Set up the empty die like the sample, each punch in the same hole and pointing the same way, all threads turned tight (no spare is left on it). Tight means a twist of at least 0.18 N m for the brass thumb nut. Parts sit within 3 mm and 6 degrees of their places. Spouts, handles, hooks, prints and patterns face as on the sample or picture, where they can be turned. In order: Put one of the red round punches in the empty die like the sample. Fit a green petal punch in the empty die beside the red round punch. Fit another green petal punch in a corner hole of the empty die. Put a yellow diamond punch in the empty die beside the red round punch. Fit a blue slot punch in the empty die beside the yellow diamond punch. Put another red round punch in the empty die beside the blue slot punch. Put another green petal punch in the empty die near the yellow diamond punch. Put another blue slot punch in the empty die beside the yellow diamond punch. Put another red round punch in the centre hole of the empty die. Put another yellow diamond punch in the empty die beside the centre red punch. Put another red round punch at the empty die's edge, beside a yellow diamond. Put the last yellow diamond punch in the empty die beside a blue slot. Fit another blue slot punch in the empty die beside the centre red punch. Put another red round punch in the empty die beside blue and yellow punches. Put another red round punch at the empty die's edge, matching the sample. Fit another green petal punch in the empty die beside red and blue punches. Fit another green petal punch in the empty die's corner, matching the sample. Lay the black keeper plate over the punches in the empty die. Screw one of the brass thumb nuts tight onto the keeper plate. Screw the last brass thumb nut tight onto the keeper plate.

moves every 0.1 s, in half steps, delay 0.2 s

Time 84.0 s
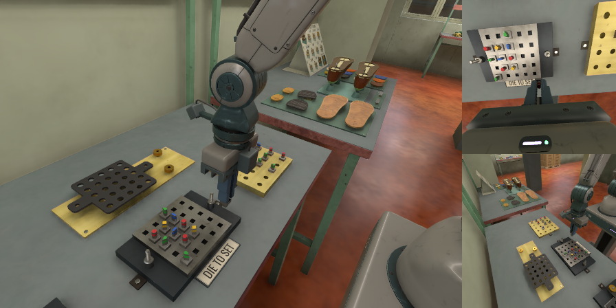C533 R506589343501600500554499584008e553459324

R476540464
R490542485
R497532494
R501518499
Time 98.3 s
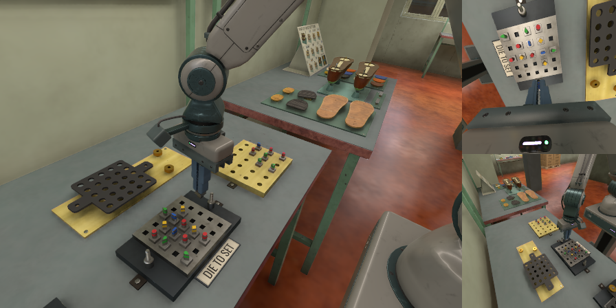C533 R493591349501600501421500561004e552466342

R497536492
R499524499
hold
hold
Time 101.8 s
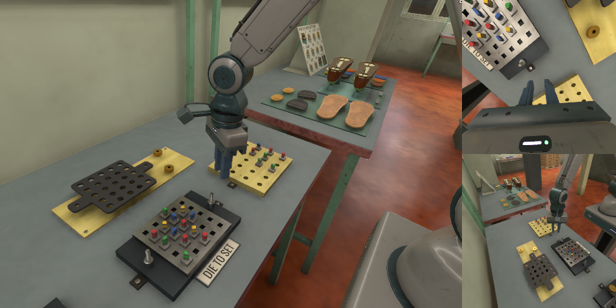C533 R506594373501600500463500593022e556468348

R550504596500572500500
R550504596500572500500
R550504596501570499500
R547508593501560499500
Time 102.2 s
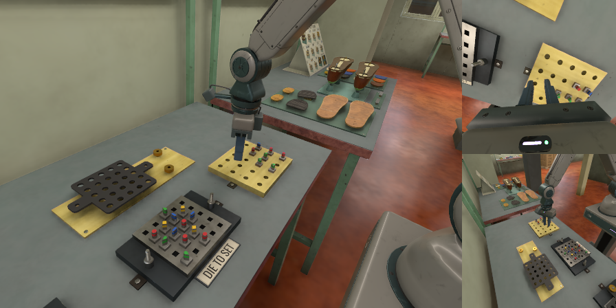C533 R517595393501600499515501599022e559471353

R543518583500544500500
R535528565500528500500
R523540540
R509542519
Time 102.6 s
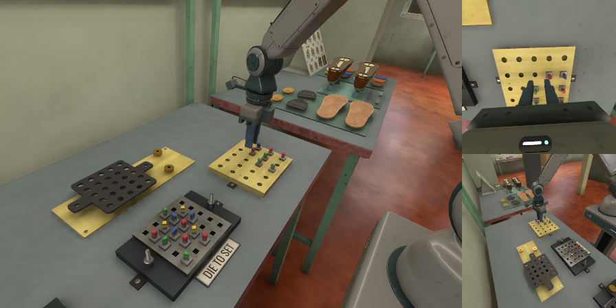C533 R526598411501600499552500585022e561476360

R502534507
R501520501
hold
hold
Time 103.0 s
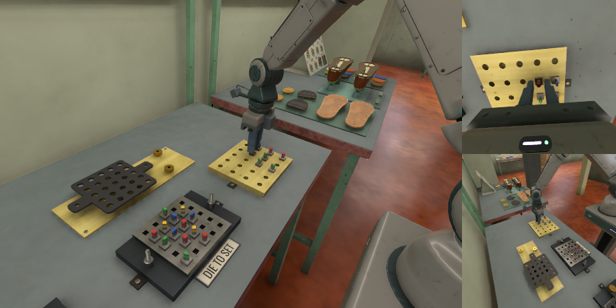C533 R528605416501600499554500584022e560482366

hold
R500500500500500500478
hold
hold
hold
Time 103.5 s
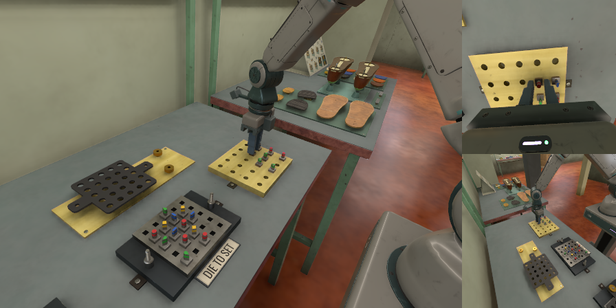C533 R528606415501600499554500584009e560482366

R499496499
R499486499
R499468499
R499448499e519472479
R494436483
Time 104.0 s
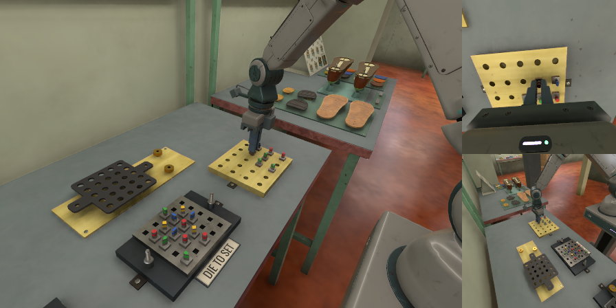C533 R528604415501600500554500584008e560481366

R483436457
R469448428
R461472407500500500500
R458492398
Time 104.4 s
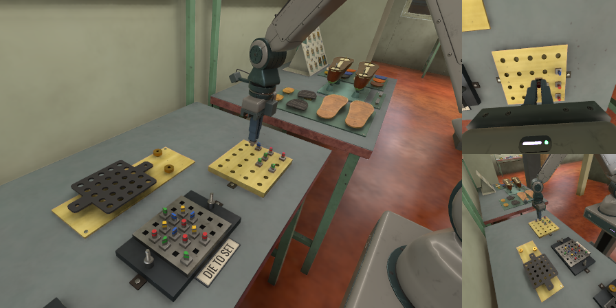C533 R525591409501600500555500584009e563474359

R456500394
R456500394
R456498394
R455500396
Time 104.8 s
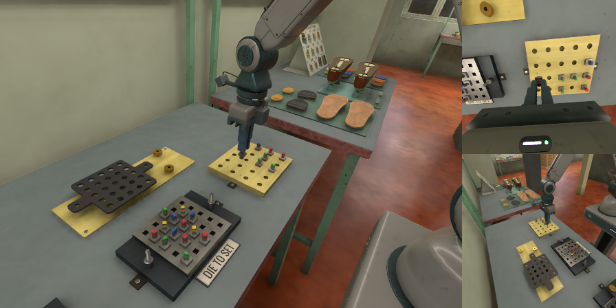C533 R517589388501600500555499584008e559467347

R455500396
R456500394
R456500394
R456502397
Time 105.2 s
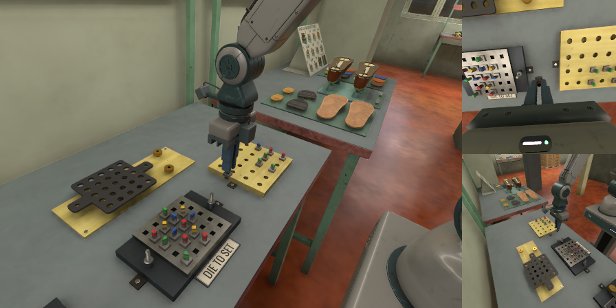C533 R507589366501600500555499584008e554463337

R461510404
R469522422
R478538450
R491544475
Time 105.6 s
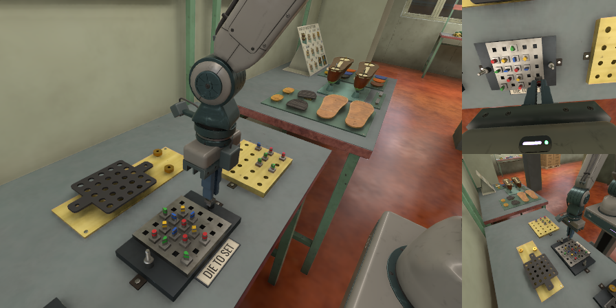C533 R499591345501600500554499584008e548461328

R497536492
R500522500
hold
hold
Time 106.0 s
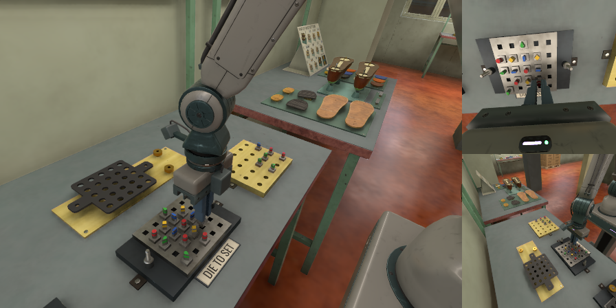C533 R497598340501600500554499584008e541465327

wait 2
R500500500
R500502500
R500504500
R500508500
R500510500
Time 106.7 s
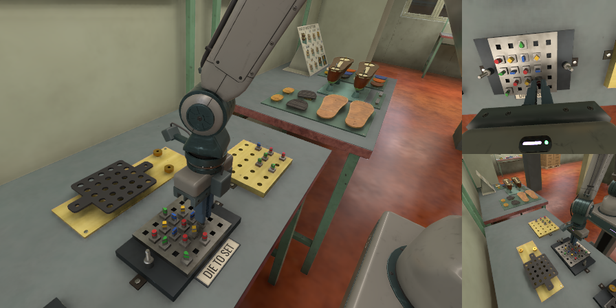C533 R497599341501600500555499584008e540466328

R500508500
hold
hold
R500500500500500500510
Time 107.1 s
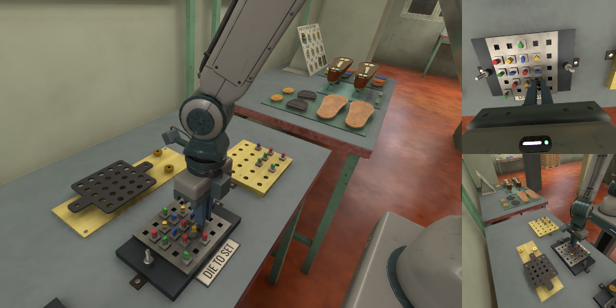C533 R497601341501600500555499584008e539466328

R500500500500500500506
hold
R500494500
R501482501500500500509
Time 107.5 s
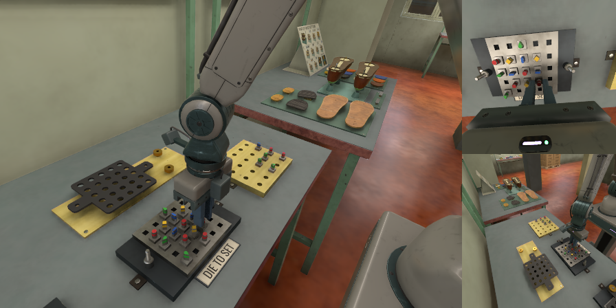C533 R496601341501600500554499584014e539467328

R508470512
R517464529
R530470553
R544484576
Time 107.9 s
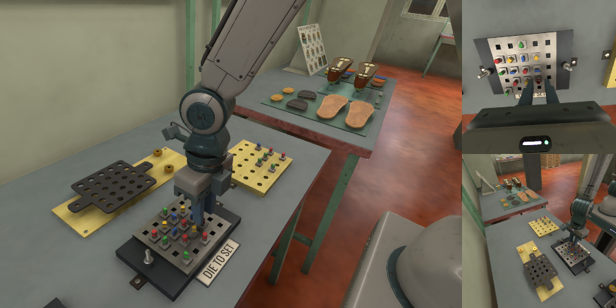C533 R497598341501600500554499584023e542465328

R554496591
R557502597
R559502598e537508551
R558502600
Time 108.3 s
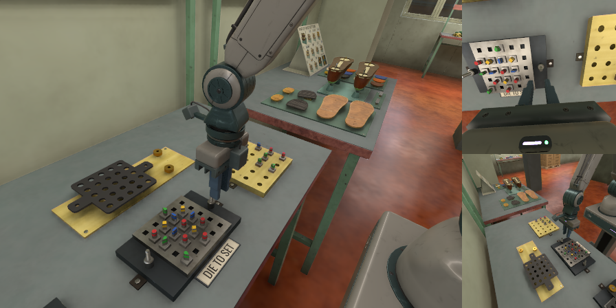C533 R505594356501600500554500584023e550463333

R556504601
R558504600
R559504598
R559502598
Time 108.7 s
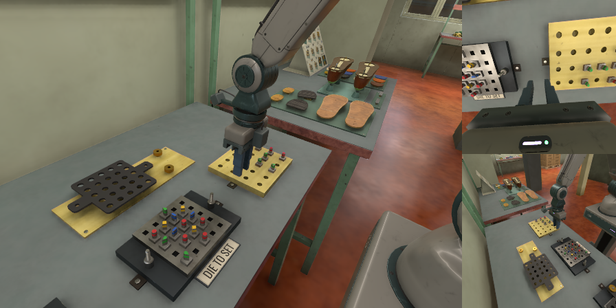C533 R518594376501600500554500584023e557465343

R557504597
R556502598
R555508594
R551516589
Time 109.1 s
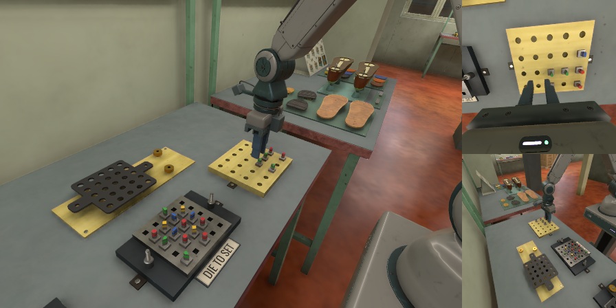C533 R530595397501600500554500584023e564469353

R541530568
R526542543
R511542521
R502534507
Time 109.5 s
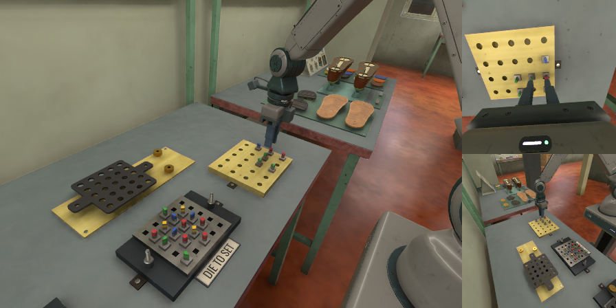C533 R540598415501600499554500584023e570476363

R500520500
hold
hold
R500500500500500500478
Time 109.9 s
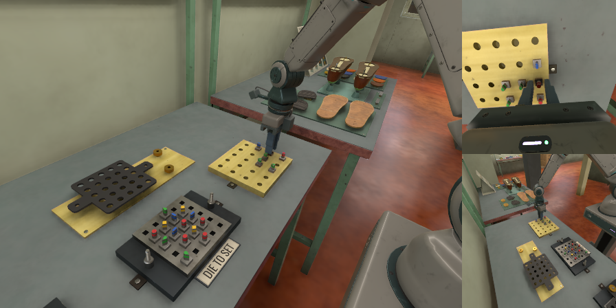C533 R542606417501600499554500584023e569480368

hold
hold
hold
hold
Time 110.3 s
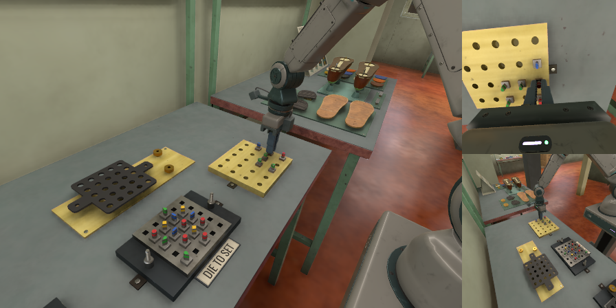C533 R542606417501600500554500584008e569480368

R500492500
R500482500
R499464499
R498444496
R484434479
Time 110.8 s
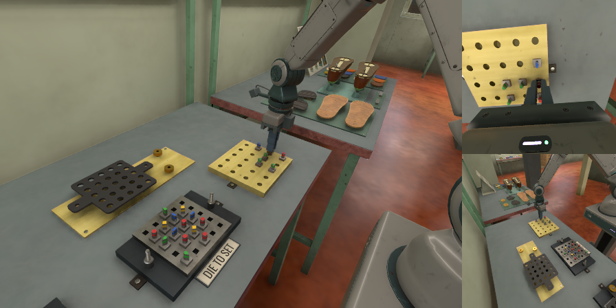C533 R542603417501600500554500584008e569480367

R464436456
R444454431
R432478418
R427496411
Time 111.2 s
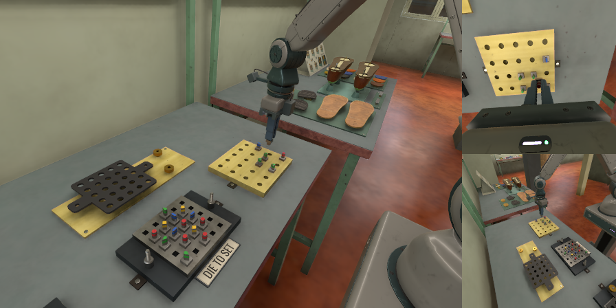C533 R537591411501600500555500584008e570472359

R427500411
R427500411e469488466
R427498411
R427500411
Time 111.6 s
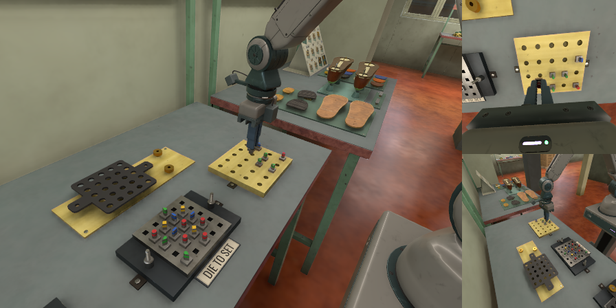C533 R522589393501600500555499584008e562467349

R426500409
R426500409
R427500411
R430504414
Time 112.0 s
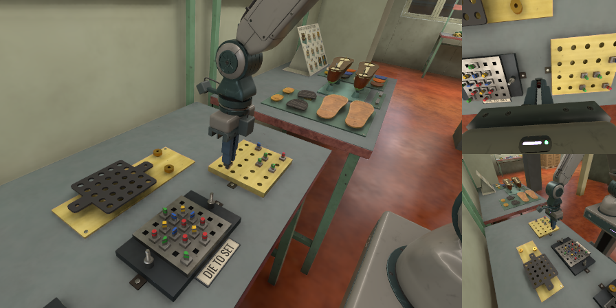C533 R506589374501600500555499584008e555465342

R433510419
R449526437
R469540460
R487544482
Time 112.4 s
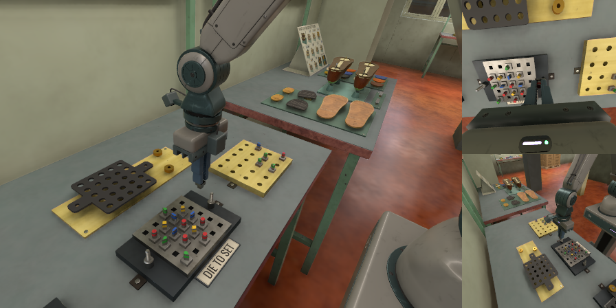C533 R492591357501600500554499584008e546466335

R496534496
R500520500
hold
hold
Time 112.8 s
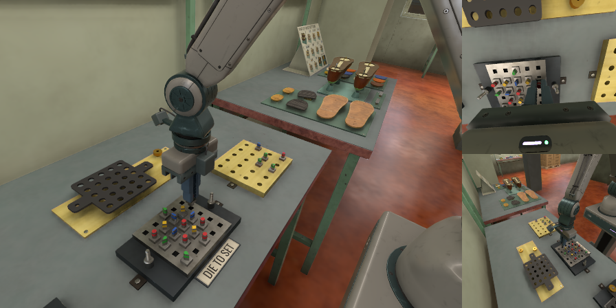C533 R489599353501600500555499584008e539470335

hold
R500502500
hold
R500506500
R500508500
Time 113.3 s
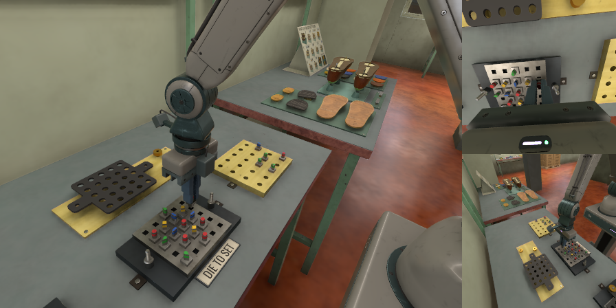C533 R489599353501600500554499584008e538470335

R500512500
R500512500
R501512501
R501508501
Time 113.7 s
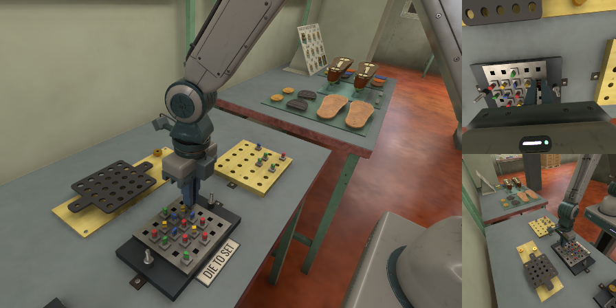C533 R489601353501600500554499584008e537471336

R500504500
hold
R500500500
hold
R501500501500500500510
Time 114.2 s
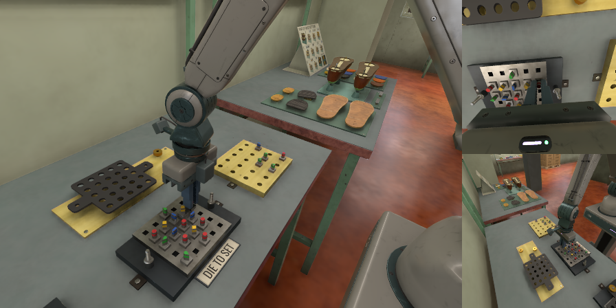C533 R489603353501600500554499584008e536472337

R500500500500500500506
hold
hold
R500494500
R500484500
